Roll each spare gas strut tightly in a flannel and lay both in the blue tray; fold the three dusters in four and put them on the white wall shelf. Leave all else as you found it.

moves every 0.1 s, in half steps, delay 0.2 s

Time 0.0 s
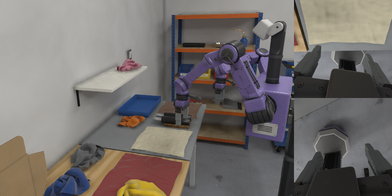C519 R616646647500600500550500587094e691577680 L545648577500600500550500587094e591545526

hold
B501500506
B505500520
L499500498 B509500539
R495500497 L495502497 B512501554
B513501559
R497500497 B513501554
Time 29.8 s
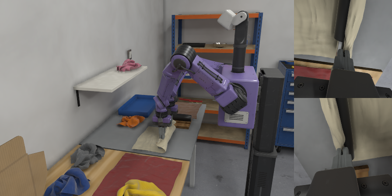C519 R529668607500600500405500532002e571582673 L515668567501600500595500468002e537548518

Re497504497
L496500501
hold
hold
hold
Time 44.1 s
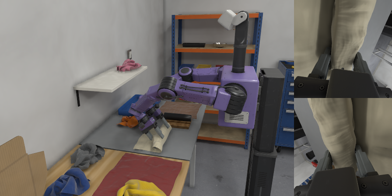C519 R523678612558580482424560524052e561602656 L512678579558580483576440476050e523586534

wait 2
L496498501500502500510
L494498502501502502514
L492492502501500504500
L490488503502500508508
L489482503503500510500
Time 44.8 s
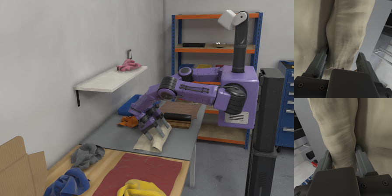C519 R523678612557580482424560524051e561602656 L512677579557580482576440476064e523586534

L490480503504500513505
L493478496506500521500e501454470
L495476489509500529506e508434456
L497474482513500536500
L496474480514500538505
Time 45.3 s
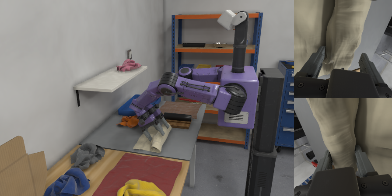C519 R523678613558580482424560524051e560602656 L510674579549586485582449474083e523580532

L496474480512500540500
L496474480512500540506
L496472480512500540500
L496472480511500536500
L498480486508500525500
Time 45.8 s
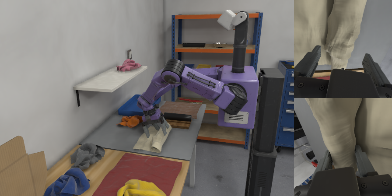C519 R523678612558580482424560524051e560602656 L509668575522597493593477471094e527564523

hold
L499496498501500504500
hold
L500500500
hold
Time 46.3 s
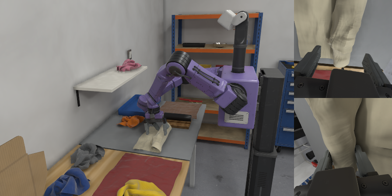C519 R523678612558580482424560524051e561602656 L508665573509600498595491470094e532555519

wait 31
L501500502501500504495
L505508509505500515500
L511518515507500529494
R500500500 L517524522510500539496
L520524523512500540500
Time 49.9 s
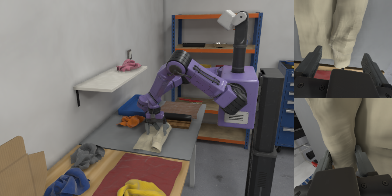C519 R522678612558580483424560524051e561602656 L509666574504600499595496470086e533554519

L515516516511500528500e537474552
Le503498503
Le474516464
L501504502502500508495e479514473
L505510511504500522500e517494535
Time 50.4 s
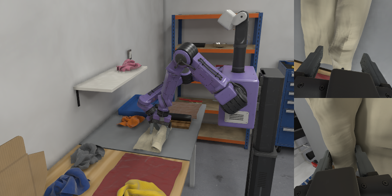C519 R523678613557580482424560524051e560602656 L512669578483598505594518471085e541547530

L507518517508500533495e560478595
L508522514509500535500e575480617
L504526505510500533494e549500585
L498526499510500533500e500520535
L492526502511502530500e467532502
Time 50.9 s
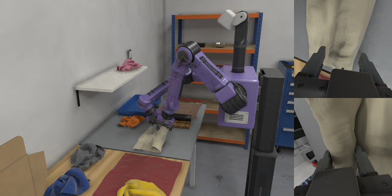C519 R523678613557580482424560524051e560602656 L512673580466594509589535472069e546546539

L490524507510502520500e460534493
L490520509
L494514506
L496506501501500502497
hold
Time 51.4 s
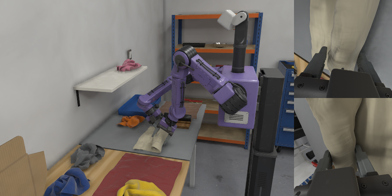C519 R522678613558580483424560524051e560602656 L511678580452587515583550474069e543551543

L498500501500500500494
L500500500
L500500500500500500494
L500500500
L500500500500500500494
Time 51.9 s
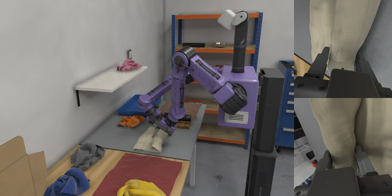C519 R523678612558580483424560524051e560602656 L511678580452587515582550474054e542552543

hold
L500500500500500500494
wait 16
R494494495500500500510
R491488490501500502521
R485478492502500506500e497492497
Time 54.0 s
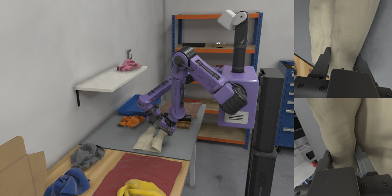C519 R522678612558580483424560524051e560602656 L511678580452587515582550473051e542552543

R483480499503500511505e503484510 L498500501499500498500
R482476503507500523500e511468530 L498500499495498485500e515490508
R489478503510500534505e518456545 L499500498489498472500e521486514
R496482501512500540500 L498500501489498464500e508490500
R498484501512500540500 L499500504490500461500
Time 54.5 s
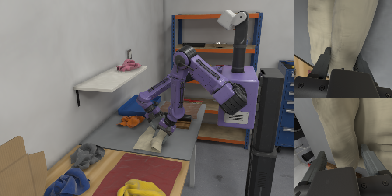C519 R519674612551585485419553525083e561599657 L511678580456589513585546473051e543552543

R500488500512500538500 L500500506492500461500
R499492498512500540500 L501500504489502457500
R503498497513500542500 L502500499488502453500
R506500498513500544500 L504500499487502452500
R508500500514500546497e523468527 L504500499487502452500
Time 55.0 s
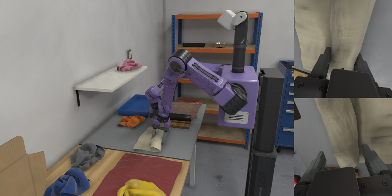C519 R519671612523597493407524529082e565589666 L510679581482598505594518471051e536554534

R506500500512500547500 L504500499485500452500
R506502498512500547500 L502498499485500452500
R504506499514500546500 L502498501485500452500
R504510499513500544496 L501498502488500453500
R500516500513500544500e498488492 L501498502488502453500
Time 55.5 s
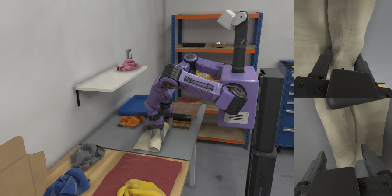C519 R520672612490599503405489530079e570582671 L510679580517598494594482471051e525569523

R498518501514498546496e492500488 L500498500486502454500
R496520499514498546500 L502498499486502454500
R494516500512498538500 L502498499488500462500
R496508499505500524500 L502498499
L502498499
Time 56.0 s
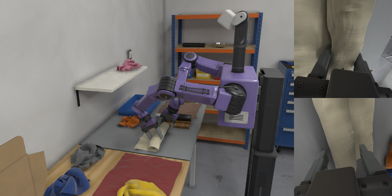C519 R520675612459590513414457527071e570579670 L510678580549586485582449474051e522584528

L502498499499502496500
R502500499
hold
hold
R494508502500500500497
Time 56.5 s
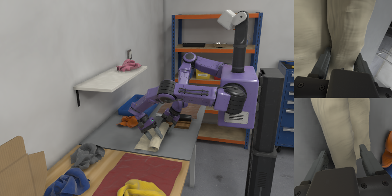C519 R520676612452587514417450526071e569580669 L510678580554582483578443475051e522589532

R489514503500500500494
R490514503500500500494
R494508502500500500494
R500502500500500500494
R500498500501500502494
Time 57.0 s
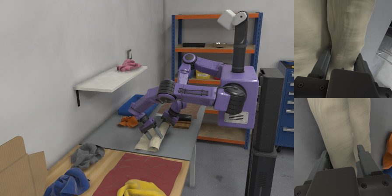C519 R518678612452587514417450526059e568581668 L510678580555582483578443475051e522589532

R500498500501500502494
R498498501501500502494
hold
R498496501500500500494
hold
hold
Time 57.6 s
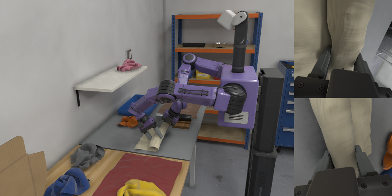C519 R518678612452587514417450525051e568581668 L510678580555582483579443476051e522589532

hold
L498494501502502499510
R498498501 L494488502502502499520
L488482502502500506500
R498500501499500498500 L483478505503500511505
R500498500495500485500 L485474505507500523500
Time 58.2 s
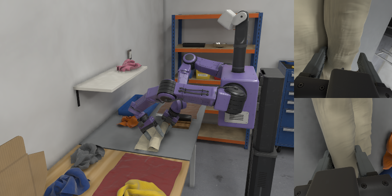C519 R518678612452587514417450526051e568581668 L510677581554582483578443475071e522588531

R502498499491502471500 L492476502510500534505
R504498499488502460500e505502511 L498482501513500542500e508428456
R504498499487500456500 L499484498513500544500
R501498498486498454500 L502488499513500544500
R501498498486498454500 L504492499513500544500
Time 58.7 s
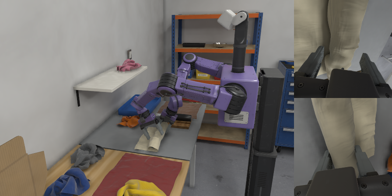C519 R518678612464593511412462528051e568581669 L507673581539591488587459473081e523578527

R502498499486498454500e493528498 L506498498513500544500
R504498499486500454500 L508500498513500544500
R502498499486500454500 L508502498513500544500
R502498499485500452500 L508502500513500544500
R502498499484500453500 L506504500513502544500
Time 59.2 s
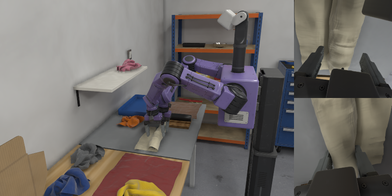C519 R518678612497600501405496530051e568585669 L508672581508600497595492471081e527564521

R502498499484500455500 L504506501513502544493e566436574
R502498499487500456500 L502510499513500542500
R501498498487498458500 L500514500514500540500e605458633
R501498498491498469500 L501514498511500528500e583478607
Le535494548
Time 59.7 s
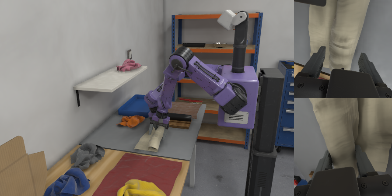C519 R518678612530595491410531529051e564593663 L509673581475597507592526471074e539550533

R502498499498500492500 L504502499501500504500e489504493
R501498498497500489500 L499504496500500508495e472510475
R502498499492500475500 L495512497504500522500e461522474
R502498499491500471500 L494512502508500527500e460528477
L496508507e470522484
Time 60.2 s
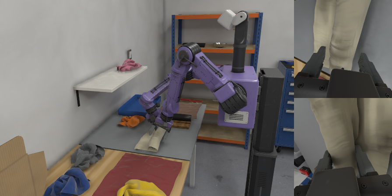C519 R518678612544589487415546527051e561597659 L509675581463592511588539472069e547548544

L497502505505500511500e484510490
hold
L502498501
hold
hold
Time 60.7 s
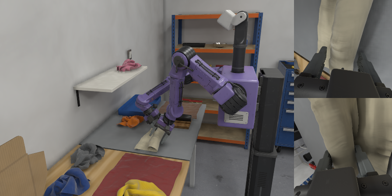C519 R518678612554582483422557525051e559601653 L508676581452587514583550474069e541552541

hold
hold
L496508499
L492514500500500500494
hold
L496506501
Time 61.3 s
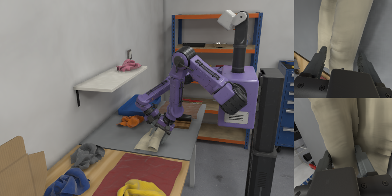C519 R518678612554582483421557525051e560601653 L508677581452586514582550474069e541552541

L501502502500500500494
hold
L502500499500500500494
hold
L500498500500500500494
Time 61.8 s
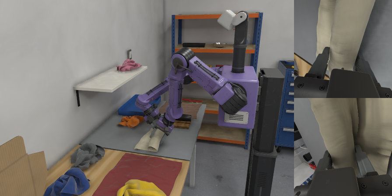C519 R518678612554582483422557525051e560601653 L507678581452587514583550474052e540554541

hold
L500498500500500500494
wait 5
L500496500
hold
hold
hold
R498492501500498500510
R494486502500498500521
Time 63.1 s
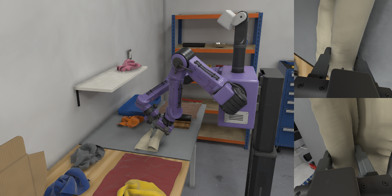C519 R518678612554582483422557525051e560601653 L507678581452587514583550474052e540553541

R490478503501498504500
R487476506503500511505 L502500499499500498500
R487474504507500523500 L501500498495500485500
R492478502510500533505e518456547 L501500498491500471500e530482524
R498482501511500536500e521456550 L500498500490500466500e509490503
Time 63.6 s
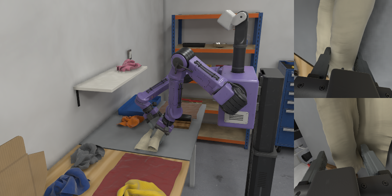C519 R516675613551584484419554525078e560599654 L507678581453587514583549474052e540553541

R498484501511500536500e522460546 L501498504491502463500
R498488501512500538500 L502498506490502461500
R501494498512500540500 L502500501489502457500
R505498496513500542500 L502500499488502453500
R508498498513500542500 L506498498487502452500
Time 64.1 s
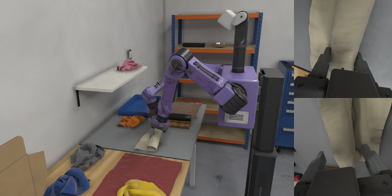C519 R516671613527596492409528529083e564590663 L507678582476597507592525471052e538554537

R508500500513500544497e523466527 L506498498485502452500
R506500498511500545500e522468523 L506500498485502452500
R506504498511500545500 L504500499487500452500
R506506498513498544500 L504500501487500452500
R504510499513498544496 L502500499487500452500
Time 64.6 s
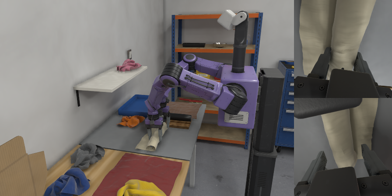C519 R517672613496600502405495530080e569582669 L507678581509600497595490470052e526568523

R500514500513500544500 L502500499485502452500
R498518501513500544495e494492487 L502500499485502452500
R494520502513500544500 L502500501486502454500
R496516499511498536500 L502500501488500462500
R496510499505500524500 L502500501492500475500
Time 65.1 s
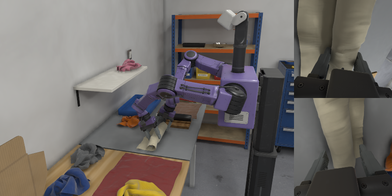C519 R517674613464593511412463528071e570576668 L507678581542590487586456473052e522582528

hold
R500500500501500504500
hold
hold
R496506501500500500497
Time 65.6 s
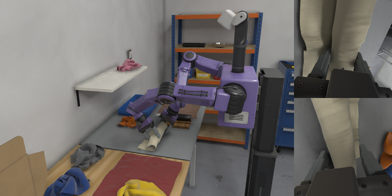C519 R516676613452587514417450526071e568577666 L507678581555582484579443476051e522591533

R492512502500500500494
R492514502500500500494
R496508501500500500494
R500502500500500500494
R502500499500500500494
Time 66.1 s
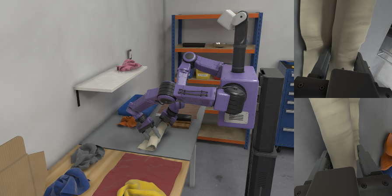C519 R515678613452587515417450526059e567578666 L507678581554582484579443476051e522591533

R500498500500500500494
R500498500500500500494
hold
R500498500500500500494
hold
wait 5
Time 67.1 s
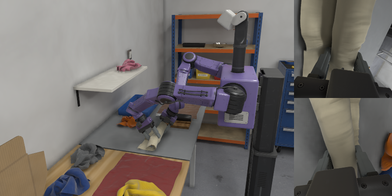C519 R515678613452587514417450526052e567578666 L507678582555582484579443476051e522591533

hold
L500494500500502500510
L496488501500502500520
R502498499 L490482501502502506500
R500498500499500498500 L484478503503500511505
R500498500496500487500 L484474503507500523500
R500498500491500471500 L492476502510500534505
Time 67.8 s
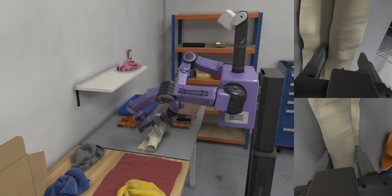C519 R515678613452587515417450526052e567578666 L506676582553583484579444475077e522590533

R500498500488500460500e506506513 L496480501512500540500
R500498500486498454500 L498482501513500544500e509426453
R501498498486498454500 L500488500513500544500
R501498498484498455500 L504494499513500544500
R501498498484498455500 L506498498513500544500
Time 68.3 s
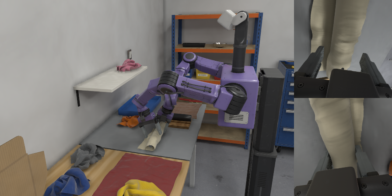C519 R515678613474596509408473529052e568579667 L504672582530595490591468472081e523577526

R502498499484500455500 L506500498513500544500
R502498499486500454500e486542490 L506500500515500543500
R502498499486500454500 L506502498513500544500
R502498499486498454500 L504504499513500544500
R500498500484498455500 L504506499513502544493
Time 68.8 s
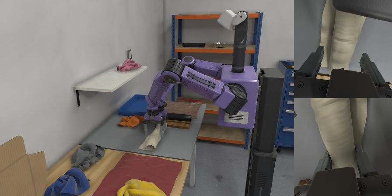C519 R515678613507600498405507530052e566585667 L505672582498600500596502470081e528563522

R499496498484498455500 L500512500513502544500e578440598
R499496498486500454500 L498516501513500544494e592454625
R499496498487500458500 L498518499512500540495e583478615
R499496498488500462500 L499518498510500534500e536502562
R501496498489500470500 L498514501510502526500e493516511
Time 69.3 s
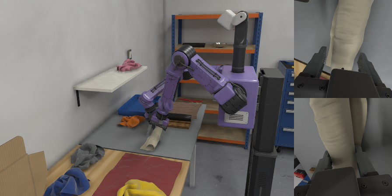C519 R515678614540591488413542528052e561595659 L505674582466593509589536472069e541550537

L497508503510502518500
R501496498497498490500
hold
hold
hold
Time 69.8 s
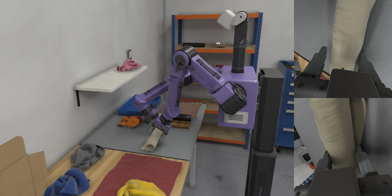C519 R514678613554582484422557525052e559603650 L504676582452587515582550474069e543551543

hold
hold
hold
R500496500498500501500 L502500499
hold
hold
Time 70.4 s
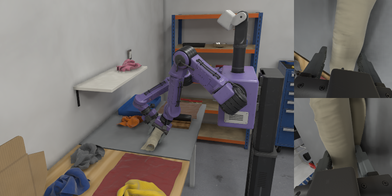C519 R515678613555582484422557525052e558603649 L504676582452586515582550474069e543551543

hold
L496506501
L494514502498500501494
L494514502
hold
L498500501500498500494
